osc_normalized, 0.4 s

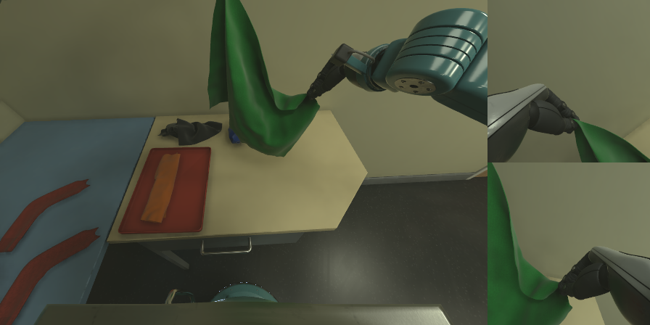R 532 -163 1135, 33 37 -87, 93 -27 24, 0, tips 13 42 125, 21 45 124, 5 50 125. L 583 44 1321, 39 -26 -88, -92 0 -40, 0, tips 14 -46 124, 23 -51 126, 4 -44 123. Base. Head 0 52. Camera 142 0 1360, 62 0 -78, 0 -100 0

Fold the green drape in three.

[0.048, 0.150, -0.123, 0.087, 0.016, -0.028, 1.00, 0.000, 0.000, 0.000, 0.000, 0.000, 0.000, 0.000, 0.000, 0.000, -0.013, -0.088, 0.159, 0.010, -0.028, 0.105, 1.00, 0.000, 0.000, 0.000, 0.000, 0.000, 0.000, 0.000, 0.000, 0.000, 0.000, 0.000, 0.000, 0.000, 0.000]
